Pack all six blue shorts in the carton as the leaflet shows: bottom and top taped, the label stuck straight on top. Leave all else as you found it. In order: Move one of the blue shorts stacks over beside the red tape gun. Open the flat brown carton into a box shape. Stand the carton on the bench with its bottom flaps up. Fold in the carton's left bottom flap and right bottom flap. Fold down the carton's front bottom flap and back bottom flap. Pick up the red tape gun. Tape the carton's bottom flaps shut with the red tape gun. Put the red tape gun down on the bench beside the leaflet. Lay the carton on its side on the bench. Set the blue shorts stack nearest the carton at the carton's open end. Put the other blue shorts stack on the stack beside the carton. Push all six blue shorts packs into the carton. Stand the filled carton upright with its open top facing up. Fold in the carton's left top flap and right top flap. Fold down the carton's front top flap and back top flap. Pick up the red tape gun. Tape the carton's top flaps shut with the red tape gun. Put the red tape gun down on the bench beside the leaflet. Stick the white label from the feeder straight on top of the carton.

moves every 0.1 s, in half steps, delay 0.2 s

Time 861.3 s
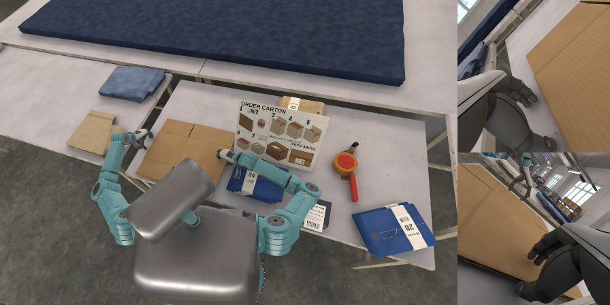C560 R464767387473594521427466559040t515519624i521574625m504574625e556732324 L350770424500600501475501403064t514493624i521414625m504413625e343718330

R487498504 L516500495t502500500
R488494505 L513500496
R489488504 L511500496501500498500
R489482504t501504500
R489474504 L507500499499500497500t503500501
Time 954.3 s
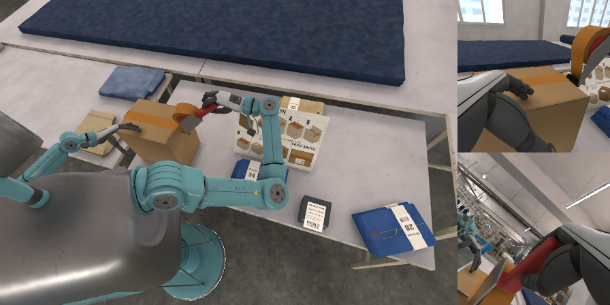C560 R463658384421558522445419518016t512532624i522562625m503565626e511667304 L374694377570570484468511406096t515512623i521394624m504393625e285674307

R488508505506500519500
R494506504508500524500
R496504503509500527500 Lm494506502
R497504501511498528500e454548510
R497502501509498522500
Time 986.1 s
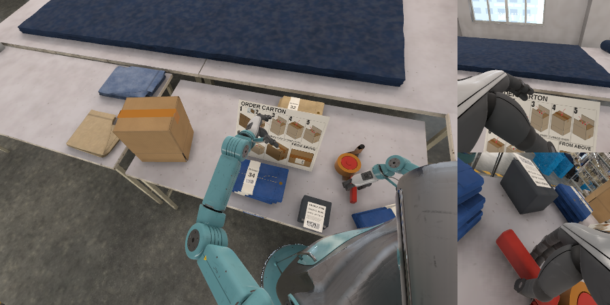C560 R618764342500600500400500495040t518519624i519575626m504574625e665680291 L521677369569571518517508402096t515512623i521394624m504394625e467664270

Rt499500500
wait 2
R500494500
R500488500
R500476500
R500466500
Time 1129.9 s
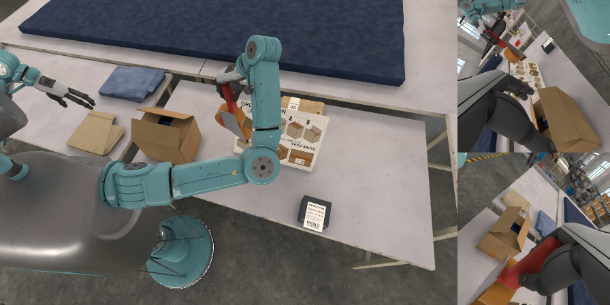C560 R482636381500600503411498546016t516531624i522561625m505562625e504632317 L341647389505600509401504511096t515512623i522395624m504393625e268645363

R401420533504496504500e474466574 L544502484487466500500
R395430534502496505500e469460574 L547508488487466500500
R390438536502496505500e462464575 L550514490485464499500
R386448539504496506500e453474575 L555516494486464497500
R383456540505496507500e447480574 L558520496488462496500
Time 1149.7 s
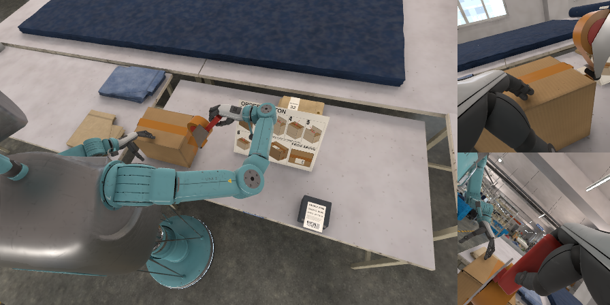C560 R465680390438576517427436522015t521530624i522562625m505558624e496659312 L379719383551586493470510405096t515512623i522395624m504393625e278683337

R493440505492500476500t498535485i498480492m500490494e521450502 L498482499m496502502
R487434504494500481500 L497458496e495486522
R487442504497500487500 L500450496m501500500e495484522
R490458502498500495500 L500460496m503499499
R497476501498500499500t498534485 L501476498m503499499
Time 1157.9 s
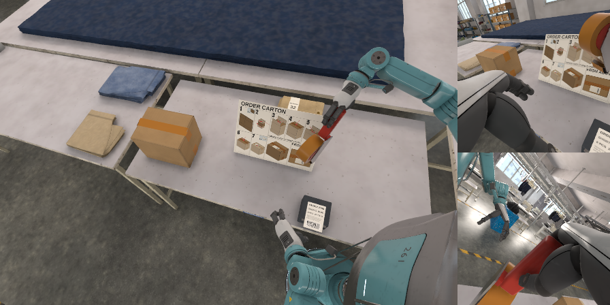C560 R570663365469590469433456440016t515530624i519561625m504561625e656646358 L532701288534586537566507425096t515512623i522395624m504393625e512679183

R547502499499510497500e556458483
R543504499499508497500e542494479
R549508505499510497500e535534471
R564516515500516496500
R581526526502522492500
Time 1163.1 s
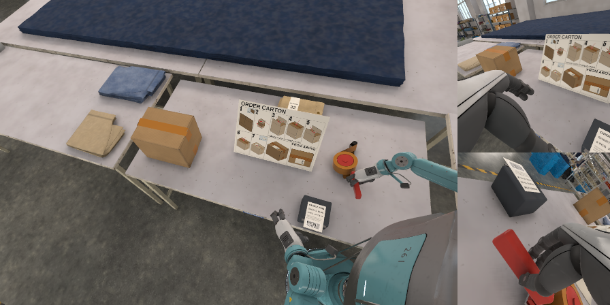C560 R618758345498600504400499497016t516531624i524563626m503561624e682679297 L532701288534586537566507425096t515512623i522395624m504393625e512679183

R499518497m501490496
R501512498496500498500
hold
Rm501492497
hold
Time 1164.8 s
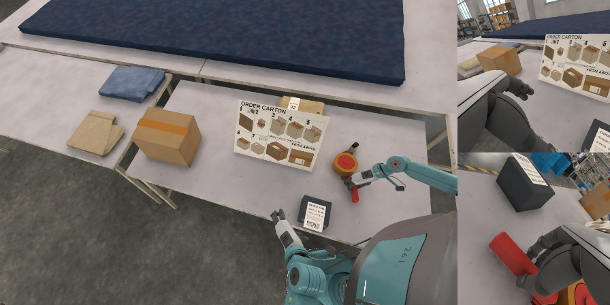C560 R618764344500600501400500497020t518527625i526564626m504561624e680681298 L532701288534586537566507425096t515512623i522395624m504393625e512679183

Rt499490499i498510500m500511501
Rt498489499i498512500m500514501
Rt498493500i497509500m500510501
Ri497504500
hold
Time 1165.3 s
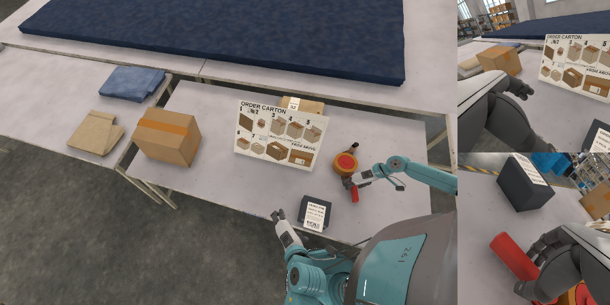C560 R618764344500600501400500497044t516517624i523576625m504576625e680681298 L532701288534586537566507425096t515512623i522395624m504393625e512679183

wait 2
R500496500
R501490498
R501478498498498499500
R501468498
R500462500500500500500
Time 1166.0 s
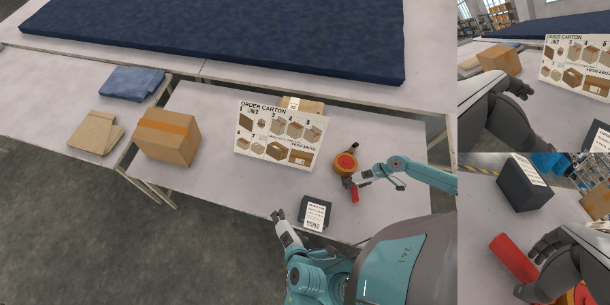C560 R618763344500600501400500497046t516516624i521577626m504577625e680681298 L532701288534586537566507425096t515512623i522395624m504393625e512679183

R500462500
R500472500
R500484500
R500492500
hold
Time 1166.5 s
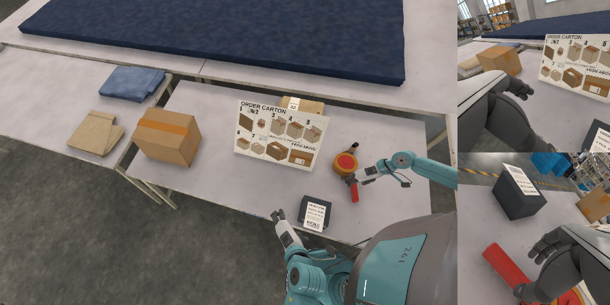C560 R618754343500600500400500497046t516516624i521577626m504577625e684677298 L532701288534586537566507425096t515512623i522395624m504393625e512679183

hold
hold
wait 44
R500486500t500503500i500498500m500499500
R500470500t500509500i500492500m500493500
R500446500i500491500m500492500
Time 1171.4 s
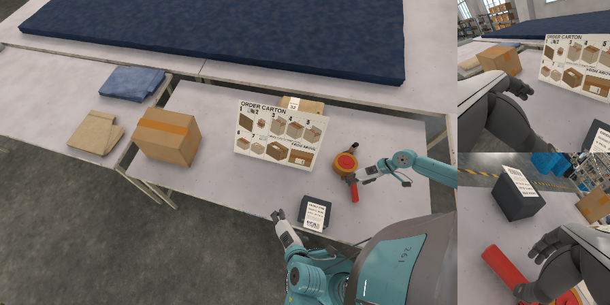C560 R618752343500600500400500497045t516516624i521577626m504577625e685676298 L532701288534586537566507425096t515512623i522395624m504393625e512679183

R500430500t500510499i500494499m500497500
R500438500t499501500i500498500m500499500
R500458500t499503500i500496500m500496500
R500480500t500502500
R500494500t500503500i500497500m500496500
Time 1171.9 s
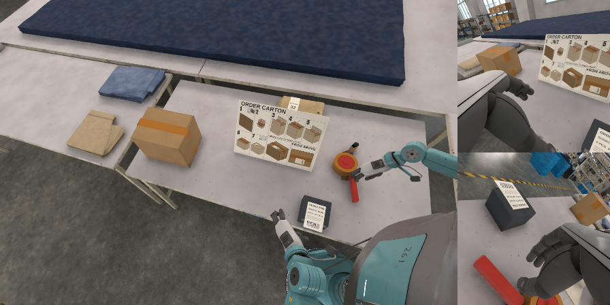C560 R618738344500600500400500497028t515525624i521568625m504570625e690670299 L532701288534586537566507425096t515512623i522395624m504393625e512679183

Rt501512497i500492498m500497499
Rt500501500i500499500m500499500
Rt500505499i500496499m500498500
Rt499495502i500504501m500500501
Rt500496501
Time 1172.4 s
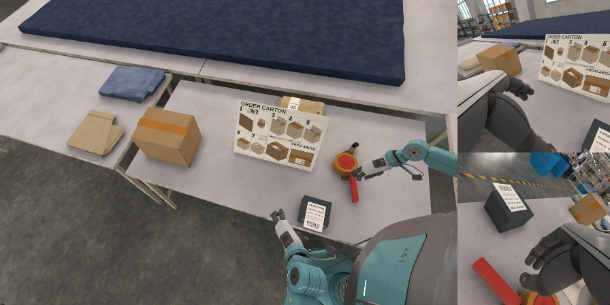C560 R618737344500600500400500497016t516532623i521562625m504565625e691670299 L532701288534586537566507425096t515512623i522395624m504393625e512679183

B501506497
B503517491
B505529485
B506540480
B508549476
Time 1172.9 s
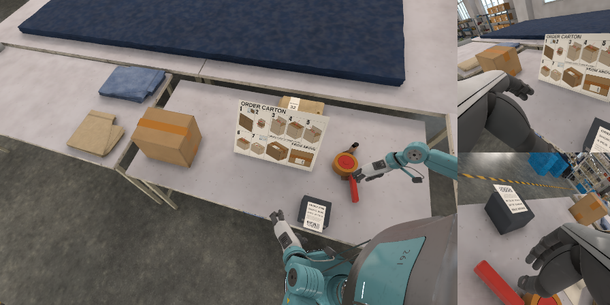C560 R616737339500600500400500499022t515528624i521565625m504565625e687670292 L529701285535587536564507423096t515512623i522395624m504393625e506679180

B510555472
B511559469
B511562468
B511562469
B510559470
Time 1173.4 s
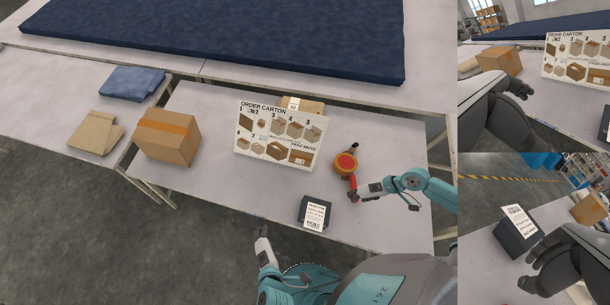C560 R606737317500600500400500509022t515528624i521565625m504565625e675670267 L514701273538586533556507418096t515512623i522395624m504393625e485679172

B510553472
B508546476
B506538480
B505528486
B503516492
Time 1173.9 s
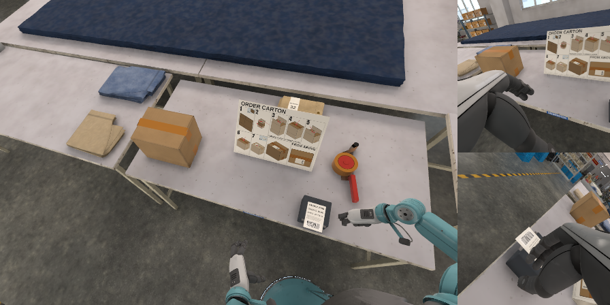C560 R592737294500600500402500520022t515528624i521565625m504565625e652670233 L495701260542586528546507412096t515512623i522395624m504393625e451679162

hold
hold
hold
hold
hold
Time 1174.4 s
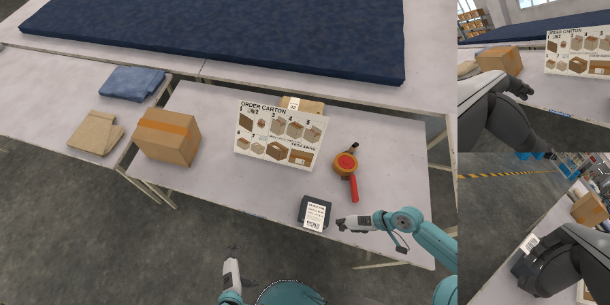C560 R590737291500600500402500522022t515528624i521565625m504565625e649670230 L494701259542586528545507411096t515512623i522395624m504393625e448679162

hold
hold
hold
R507500486501498498500
R515506470501492494500
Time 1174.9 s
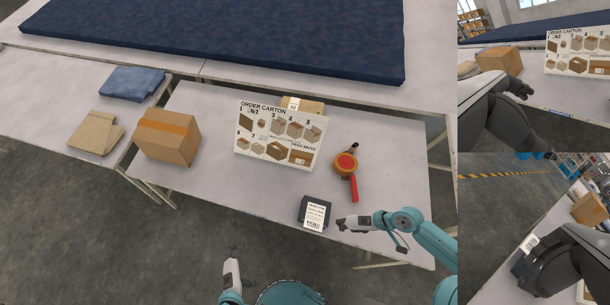C560 R590737291500600500402500522022t515528624i521565625m504565625e649670230 L493701259542586528545507411096t515512623i522395624m504393625e448679162

R524524449502482483500
R525542432502472474500
R519554427505464469500
R511558429506460467500
R503556441506456465500
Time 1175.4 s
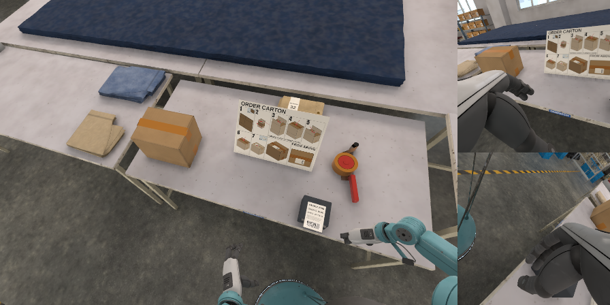C560 R596745277517598504401517503022t515528624i521565625m504565625e651666225 L493701259542586528545507411096t515512623i522395624m504393625e448679162

R494550454508454466500e479528505
R488542467510456467500
R483536476513456466500
R476530486515456467500
R469522495515456470500
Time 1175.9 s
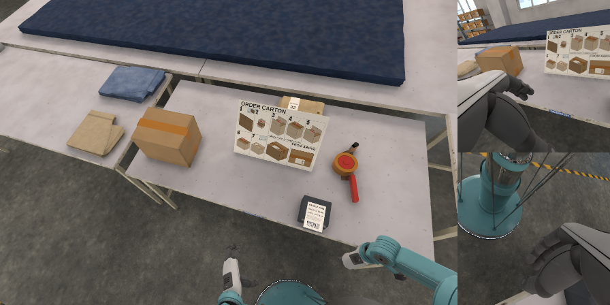C560 R596756267539589522415544471022t515528624i521565625m504565625e647671226 L493701259542586528545507411096t515512623i522395624m504393625e448679162

R462514503519456471500
R458508512522456471500
R449500521523456472500e444546514
R438492529527458473500
R429486538529460474500
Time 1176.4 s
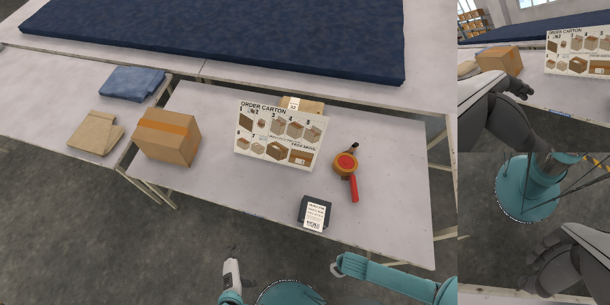C560 R587760268547570554449571452022t515528624i521565625m504565625e637682231 L493701259542586528545507411096t515512623i522395624m504393625e448679161

R423482546531462475500
R418482550530466477500
R421484550527472482500
R439492541519482489500
R461498527509490496500
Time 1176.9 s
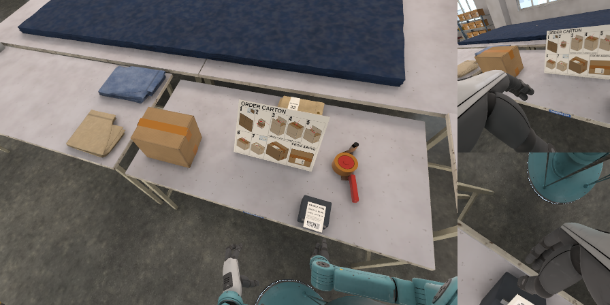C560 R564755282534539586485592464022t515528624i521565625m504565626e615695239 L493701259542586528545507411096t515512623i522395624m504393625e448679162

R482500513503496499500
R496502504
R500502500500500500500
hold
R500500500
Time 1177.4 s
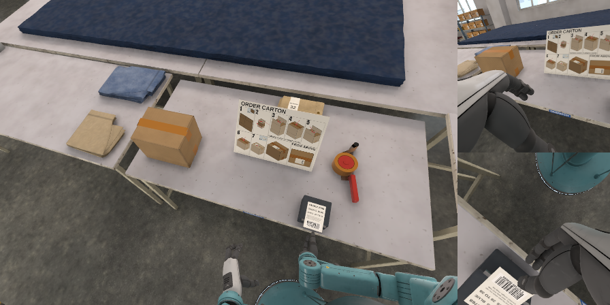C560 R559754286531534589489594468022t515528624i521565625m504565625e610696241 L493701259542586528545507411096t515512623i522395624m504393625e448679162

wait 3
R501500503
R503500508
R505500516
R509500522
R510500525
R510500525
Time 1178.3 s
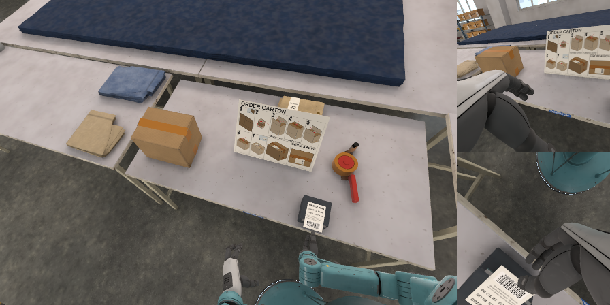C560 R559754288531534589489594468022t515528624i521565625m504565625e611696243 L493701259542586528545507411096t515512623i522395624m504393625e448679162

R507500522
R506500519
R504500511
R502500505
hold
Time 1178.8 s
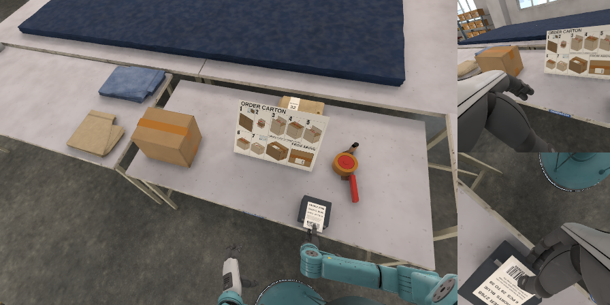C560 R561754294531534589489594468022t515528624i521565625m504565625e612695245 L493701259542586528545507411096t515512623i522395624m504393625e448679162

hold
hold
R500500500t500504500i500497500m500496500
Rt500506500i500495500m500495500
Ri500495500m500494500
Rt500505500i500495500m500494500
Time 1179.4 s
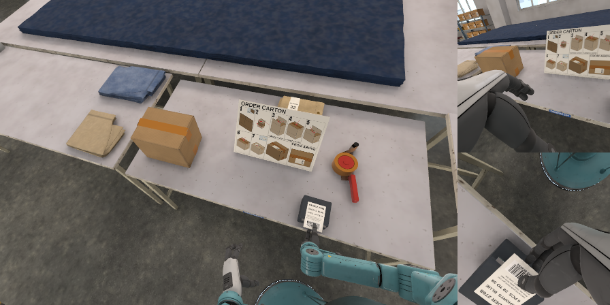C560 R562754295531534589489594468019t515530624i521564625m504563626e612695246 L493701259542586528545507411096t515512623i522395624m504393625e448679162

Rt500504500i500495500m500494500
Rt500504500i500495500m500494500
Rt500505500i500494500m500494500
Rt500505500i500494500
Rt500503500
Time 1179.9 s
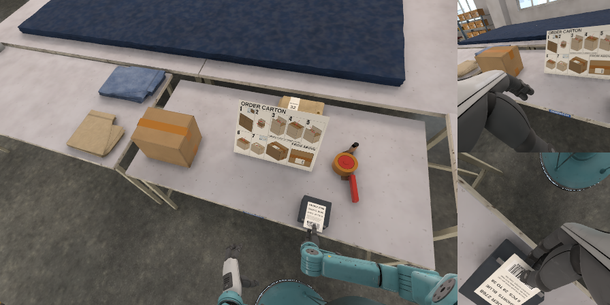C560 R562754295531534589489594468002t516537625i521555626m504553626e612695246 L493701259542586528545507411096t515512623i522395624m504393625e448679162

Rt500506498i499497498m500498498
Rt501511495i499494496m500496497
Rt501516493i499492495m500494496
Rt501514494
Rt501514495
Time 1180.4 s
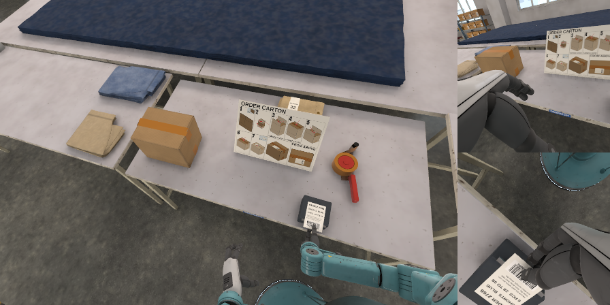C560 R562754295531534589489594468000t515540624i521552624m504552625e612695246 L493701259542586528545507411096t515512623i522395624m504393625e448679162

Ri500492497
R498500495
R496500491
R494500486
R492498480
R491492473
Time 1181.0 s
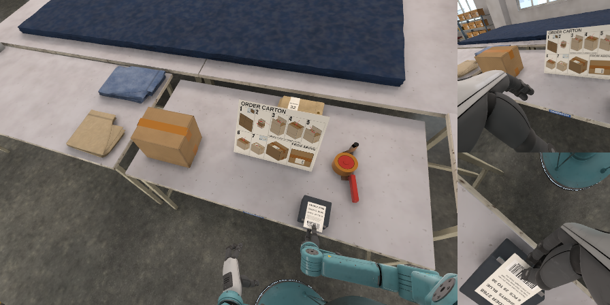C560 R562754295531534589489594468000t515540624i522551624m504551625e612695246 L493701259542586528545507411096t515512623i522395624m504393625e448679162

R490482470
R495468484
R498456490
R499446493
R498450495
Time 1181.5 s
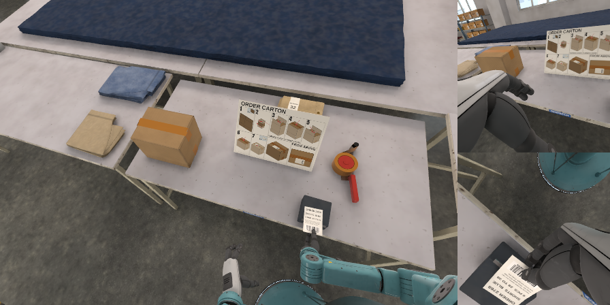C560 R560748289531535589489594467000t515540624i522551624m504551625e612695244 L493701259542586528545507411096t515512623i522395624m504393625e448679161

R497464496
R498478499
hold
hold
hold
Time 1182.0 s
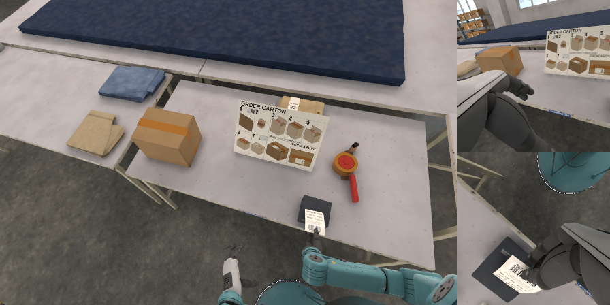C560 R560739289531535589489594467000t515540624i522551624m504551625e613695244 L493701259542586528545507411096t515512623i522395624m504393625e448679162

hold
hold
hold
hold
R500486500 Lt500492501i499506501m500503500
R500472500 Lt500489501i499508501m500506500
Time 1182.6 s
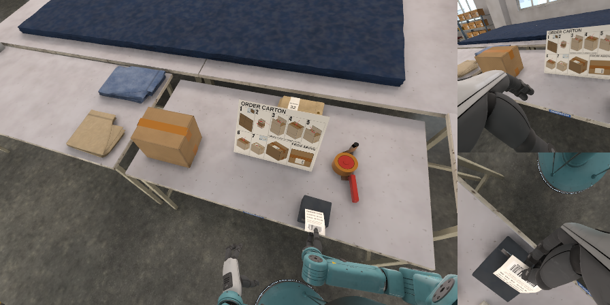C560 R559739289531534589489594468000t515540624i522551624m504551625e613695244 L493701259542586528545507411096t515512623i522395624m504393625e448679162

R500464500 Lt500490501i500507500
R500466500 Lt500492500i500505500m500506500
R500480500 Lt500493500i500505500m500506500
Lt500493500i500506500m500506500
Lt500493500i500506500m500506500
